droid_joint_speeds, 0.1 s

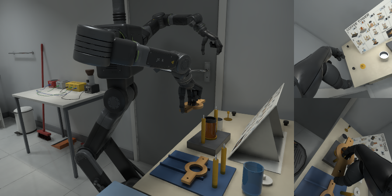R joints 89 75 -105 127 91 -42 -19, 334 -211 233, 0 0 -100, 40 91 0, 60, tips 15 7 125, 23 83 125, 6 83 125, -10 42 56, -22 42 51. L joints -30 118 37 115 96 -50 28, 449 287 418, 0 0 -100, -95 30 0, 70, tips 15 -4 124, 24 -89 126, 6 -90 126, -10 -40 66, -22 -39 59. Torso joints 375. Base. Camera 370 -1037 503, -23 94 -27, 97 23 -5

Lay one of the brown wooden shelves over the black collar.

[0.25, -0.76, -0.21, -0.37, -0.19, 0.15, 0.61, 0.53, 0.000, 0.000, 0.000, 0.000, 0.000, 0.000, 0.000, 0.000, 0.000, 0.000, 0.000, 0.000, 0.000, 0.000, 0.000, 0.00, 0.00, 0.00, 0.00, 0.00, 0.00, 0.00, 0.27, 0.000, 0.000, 0.000, 0.000, 0.000, 0.000, 0.000, 0.000, 0.000, 0.000, 0.000, 0.000, 0.000, 0.000, 0.000, -0.001, 0.000, 0.000, 0.00]
